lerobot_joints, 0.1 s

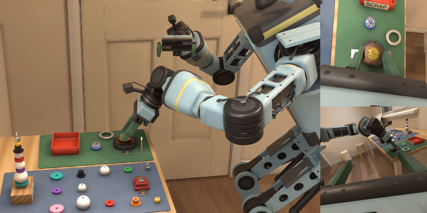R joints 48 28 -7 130 -80 66 -33, 416 -90 184, 12 99 -7, 99 -12 -6, 110. L joints 104 53 -79 114 -131 75 63, 587 248 41, 56 0 -83, -1 -100 -1, 44. Torso joints 325. Camera 562 1608 758, -5 -91 -42, -100 4 3
{"right_j1.pos": 47.9, "right_j2.pos": 28.4, "right_j3.pos": -7.3, "right_j4.pos": 130.0, "right_j5.pos": -80.0, "right_j6.pos": 65.9, "right_j7.pos": -33.4, "right_grip.pos": 100, "left_j1.pos": 104.4, "left_j2.pos": 52.9, "left_j3.pos": -78.5, "left_j4.pos": 114.2, "left_j5.pos": -131.2, "left_j6.pos": 75.2, "left_j7.pos": 62.7, "left_grip.pos": 40, "t1.pos": 324.5}

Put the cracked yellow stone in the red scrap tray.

{"right_j1.pos": 47.9, "right_j2.pos": 28.4, "right_j3.pos": -7.3, "right_j4.pos": 130.0, "right_j5.pos": -80.0, "right_j6.pos": 65.9, "right_j7.pos": -33.5, "right_grip.pos": 100, "left_j1.pos": 104.4, "left_j2.pos": 52.9, "left_j3.pos": -78.5, "left_j4.pos": 114.2, "left_j5.pos": -131.2, "left_j6.pos": 75.2, "left_j7.pos": 62.7, "left_grip.pos": 4, "t1.pos": 324.5}
